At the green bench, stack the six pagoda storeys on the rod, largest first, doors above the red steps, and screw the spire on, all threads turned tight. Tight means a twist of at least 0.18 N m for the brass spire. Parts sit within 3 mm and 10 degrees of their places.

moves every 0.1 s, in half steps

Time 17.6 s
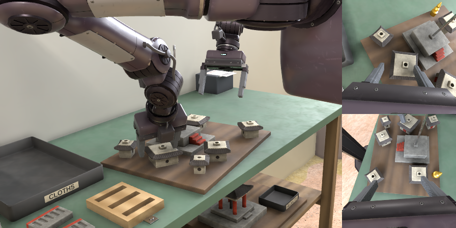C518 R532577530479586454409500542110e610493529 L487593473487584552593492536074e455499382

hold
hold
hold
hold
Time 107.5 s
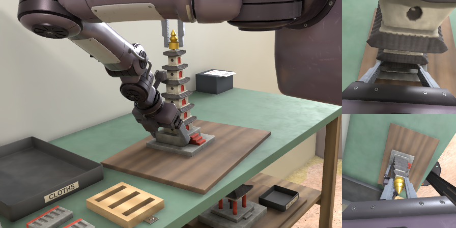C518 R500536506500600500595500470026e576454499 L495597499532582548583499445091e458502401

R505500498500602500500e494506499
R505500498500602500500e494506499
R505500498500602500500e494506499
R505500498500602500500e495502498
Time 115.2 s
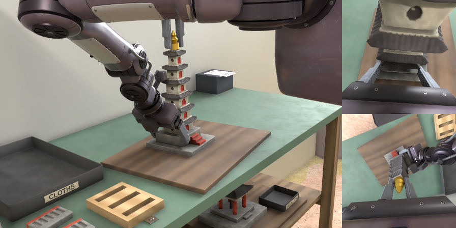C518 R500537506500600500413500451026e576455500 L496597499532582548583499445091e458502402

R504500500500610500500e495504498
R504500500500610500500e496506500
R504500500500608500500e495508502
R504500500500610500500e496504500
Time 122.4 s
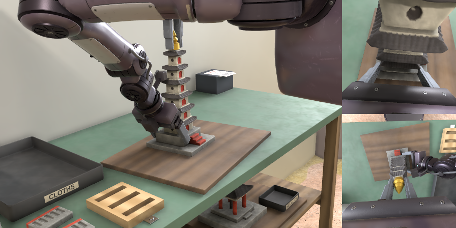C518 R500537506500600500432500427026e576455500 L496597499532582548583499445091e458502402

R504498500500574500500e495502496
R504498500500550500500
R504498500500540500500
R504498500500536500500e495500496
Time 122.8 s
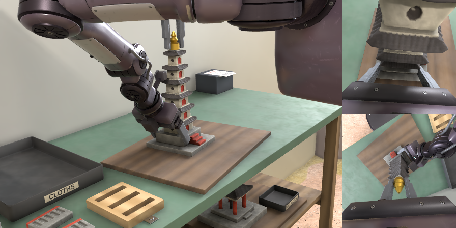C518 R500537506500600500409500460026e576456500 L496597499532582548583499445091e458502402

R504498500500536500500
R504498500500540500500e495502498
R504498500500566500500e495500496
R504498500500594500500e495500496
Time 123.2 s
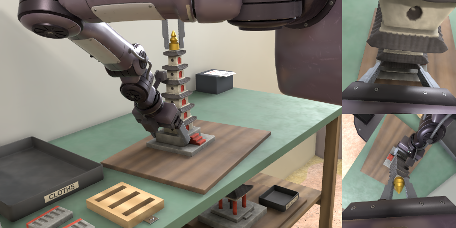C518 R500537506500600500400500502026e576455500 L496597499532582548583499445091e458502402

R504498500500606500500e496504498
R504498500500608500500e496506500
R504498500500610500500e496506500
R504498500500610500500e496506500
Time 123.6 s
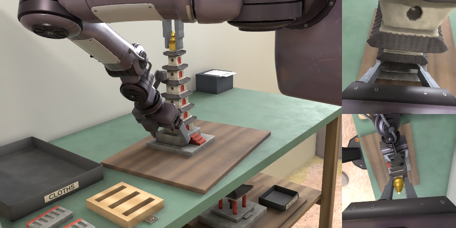C518 R500537506500600500434500575026e576455500 L496597499532582548583499445091e458502402

R504498500500608500500e496504500
R504498500500608500500e495502498
R504498500500610500500e495500498
R504498500500610500500e495502498
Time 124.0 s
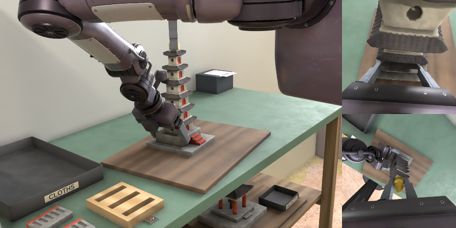C518 R500537506500600500511500599026e576455500 L496597499532582548583499445091e458502402

R504498500500608500500e494504499
R504498500500608500510
R504498500500610500500e493514506
R504498500500602500500
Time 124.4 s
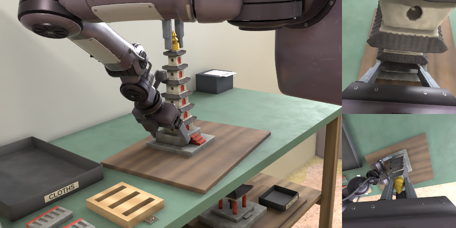C518 R500537506500600500580500559027e576457502 L496597499532582548583499445091e458502402

R504498500500562500500
R505500498500520500500
R503498497
R503498499500500500500
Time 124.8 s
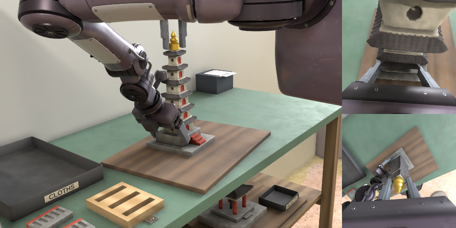C518 R500537506500600500590500544036e576458503 L496597499532582548583499445091e458502401

hold
hold
R503500497500454500500e499490488
R503500497500406500500
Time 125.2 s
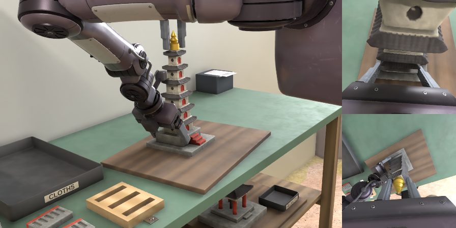C518 R500537506500600500577500564036e576457502 L496597499532582548583499445091e458502401

R504498500500392500500
R504498500499392502500e500480480
R503498499499390502500
R503498499500390500500
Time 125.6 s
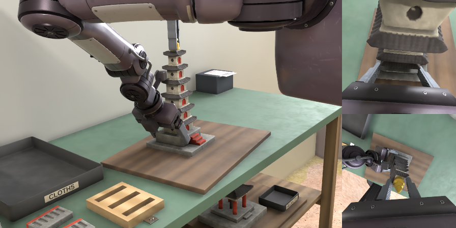C518 R500537506500600500504500600036e577452498 L496597499532582548583499445091e458502401

R503498499500392500500e495480472
R504498500500392500500
R504498500502392501500e497488483
R503500499500392500500e495500496
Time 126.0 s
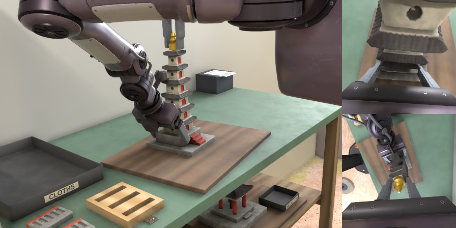C518 R500537506500600500437500578036e577448492 L496597499532582548583499445091e458502402

R503500499500392500500e494504499
R504500500500392500500e496504500
R504498500500390500500e497502497
R504498500500390500500e495502498
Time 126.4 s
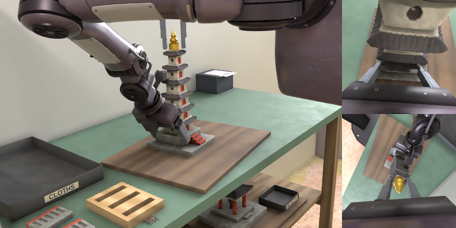C518 R500537506501600500400501495036e577448492 L496597499532582548583499445091e458502402

R503498499500392500500e496504500
R503498499499392502500e496504500
R503500499500390500500e496504498
R504498500500390500500e494504499
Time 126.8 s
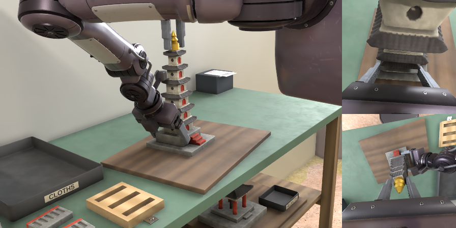C518 R500537506501600500436501423036e577447492 L496597499532582548583499445091e458502402

R503498499500392500500e494504499
R503500499500392500500e496504500
R504500500500390500500e495506502
R504498500500390500500e496502498
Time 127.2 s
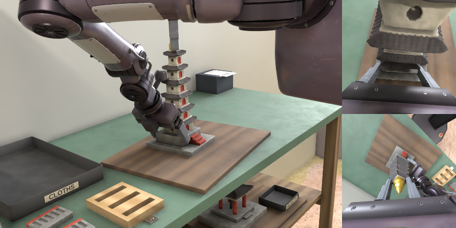C518 R500537506501600500515500401036e577447492 L496597499532582548583499445091e458502402

R503498499499392502500e496502498
R503498499500392500500e496502498
R504498500500390500500e494504499
R503498499500392500485e496504500
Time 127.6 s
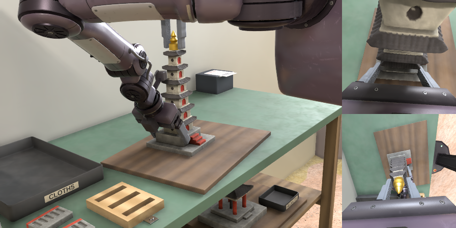C518 R500537506500600500583500444036e577447491 L496597499532582548583499445091e458502402

R503500499500392500500
R503500499500398500500
R504498500500436500500
R504498500
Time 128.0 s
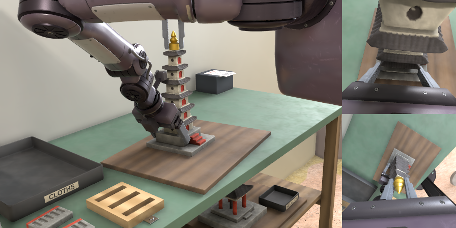C518 R500537506500600500600500500026e577445488 L496597499532582548583499445091e458502402

hold
hold
R504498500500500500493
R504498500500500500504
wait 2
R504498500500546500500
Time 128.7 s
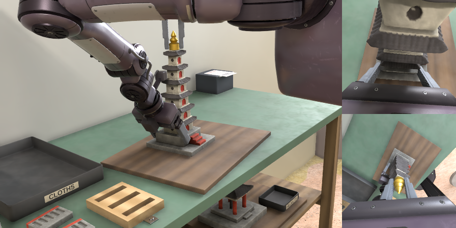C518 R500537506500600500600500500026e577445488 L496597499532582548583499445091e458502402

R504498500500594500500
R504498500500608500500
R504498500499608502500
R504498500499610502500
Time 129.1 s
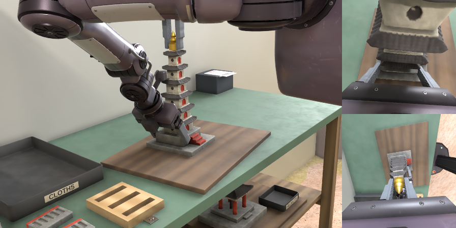C518 R500537506500600500572500431026e577449494 L496597499532582548583499445091e458502402

R504498500500610500500
R504498500500608500500
R504498500500608500500
R504498500500608500500e492522514
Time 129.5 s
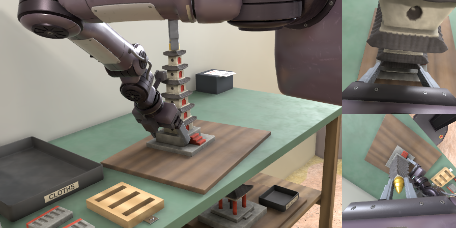C518 R500538506500600500498500400026e576454499 L496597499532582548583499445091e458502402

R504498500500604500500e492514508
R504498500500578500500e494506499
R504498500500552500500e495500496
R504498500500538500500
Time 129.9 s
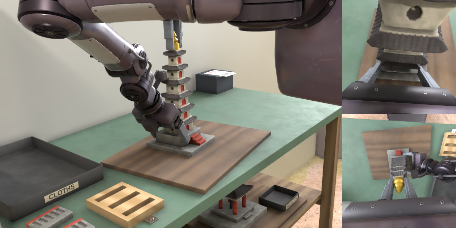C518 R500538506500600500441500419026e576455500 L496597499532582548583499445091e458502402

R504498500500536500500
R504498500500536500500e495502496
R504498500500540500500
R504498500500566500500e495500496
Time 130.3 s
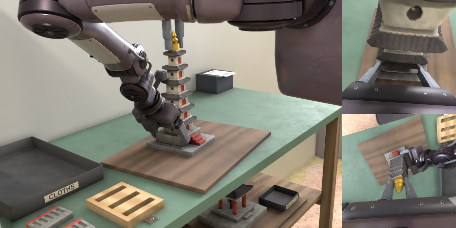C518 R500538506500600500420500440026e576456500 L496597499532582548583499445091e458502402

R504498500500588500500e495500496
R504498500500576500500
R504498500500550500500e495500496
R504498500500538500500
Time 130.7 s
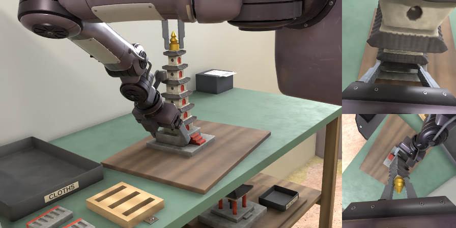C518 R500538506500600500401500489026e576455500 L496597499532582548583499445091e458502402

R504498500500536500500
R504498500500536500500e495502498
R504498500500540500500
R504498500500566500500e494500495
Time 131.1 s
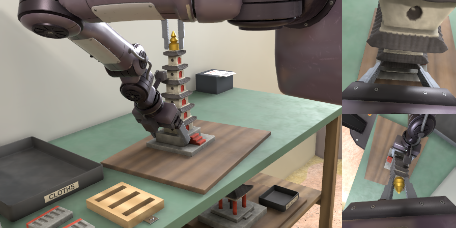C518 R500538506500600500402500518026e576456501 L496597499532582548583499445091e458502402

R504498500500588500500e495502496
R504498500500576500500
R504498500500552500500e494506499
R504498500500538500500
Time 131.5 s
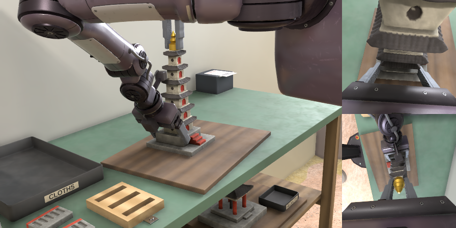C518 R500538506500600500425500567026e576456501 L496597499532582548583499445091e458502401

R504498500500536500500e493502497
R504498500500536500500
R504498500500540500500e494500495
R504498500500566500500e494500495
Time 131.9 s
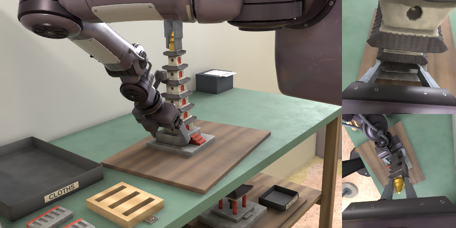C518 R500538506500600500448500585026e576456501 L496597499532582548583499445091e458502402

R504498500500594500500e495502498
R504498500500606500500e495502498
R504498500500608500500e494500495
R504498500500610500500e494506499
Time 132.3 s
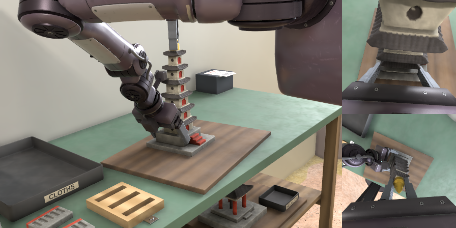C518 R500538506500600500521500598026e576455500 L496597499532582548583499445091e458502402

R504498500500610500510e493514506
R504498500500608500500e494512504
R504498500500602500500
R504498500500564500500
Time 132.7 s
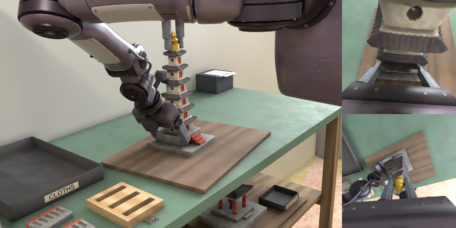C518 R500538506500600500580500560026e576458502 L496597499532582548583499445091e458502402

hold
hold
hold
hold
hold
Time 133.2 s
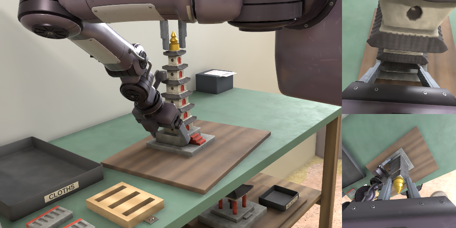C518 R500538506500600500590500544036e576458503 L496597499532582548583499445091e458502401

R503498497500454500500
R503498497500408500500e498482484
R504498500500392500500
R504498500500392500500e499478478
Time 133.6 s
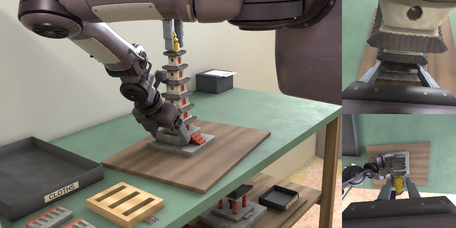C518 R500537506500600500545500589036e576455500 L496597499532582548583499445091e458502402

R503500499500392500500
R503498499500392500500
R504498500500390500500e499480473
R504500500500390500500
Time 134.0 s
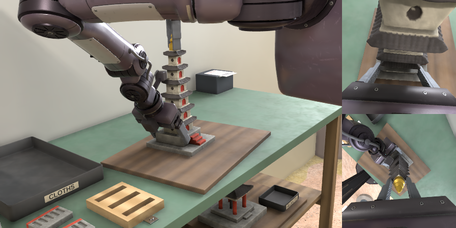C518 R500538506500600500464500593036e577450495 L496597499532582548583499445091e458502402

R503498499500392500500
R503498499500392500500e495498491
R504498500499392502500e496504505
R504500500499392502500e496506505
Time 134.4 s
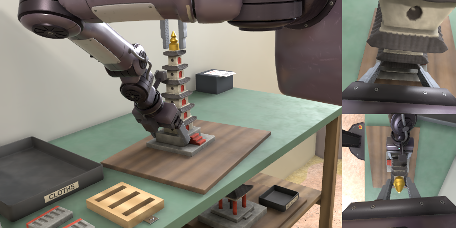C518 R500537506500600500407500536036e577448492 L496597499532582548583499445091e458502402

R504500500500392500500e492504499
R503498499500390500500e493504497
R503498499500390500500e495502498
R503498499500392500500e495504498
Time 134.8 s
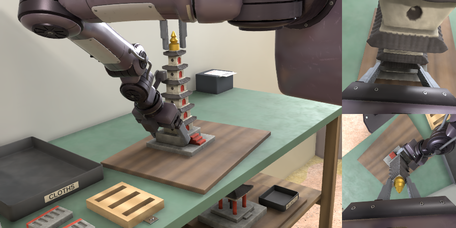C518 R500538506501600500411501455036e577447492 L496597499532582548583499445091e458502402

R503498499500392500500e494504499
R504500500500390500500e495506502
R504500500499390502500e496504500
R503500499499392502500e496504500
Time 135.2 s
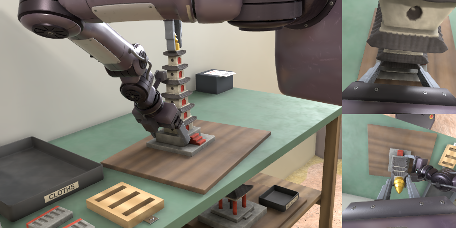C518 R500538506501600500463500407036e577447492 L496597499532582548583499445091e458502402

R503498499502392501500e495502498
R503498499502390501500e495502498
R504498500500390500500e495502498
R504498500500392500500e496504500
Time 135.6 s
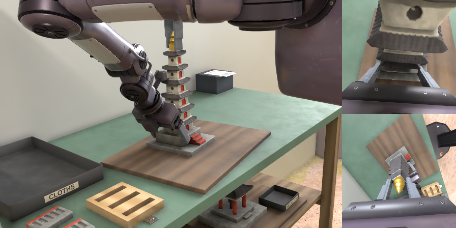C518 R500538506500600501553500415036e577447491 L496597499532582548583499445091e458502402

R503498499500392500500e495506502
R503498499500390500486e495506502
R503500499500390500500
R504500500500400500500
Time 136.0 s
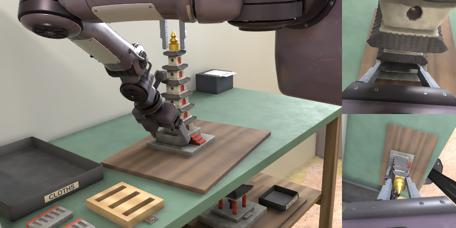C518 R500538506500600500598500482036e577446491 L496597499532582548583499445091e458502401

R505498498500438500500
R503498497500478500500
L503498499
R504498500500500500492
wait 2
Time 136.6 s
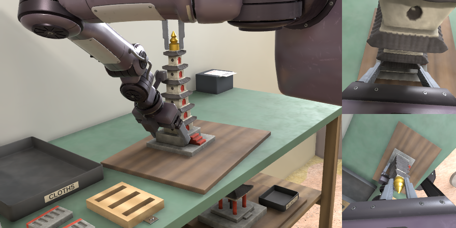C518 R500538506500600500600500501026e577445488 L496597499532582548583499445091e458502402

R504498500500548500504
R504498500500594500500
R504498500500608500500
R504498500499608502500
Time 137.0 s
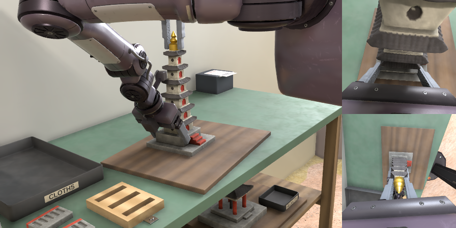C518 R500538506500600501585500448026e577448492 L496597499532582548583499445091e458502401

R504498500499610502500
R504498500500610500500
R504498500500608500500
R504498500500608500500
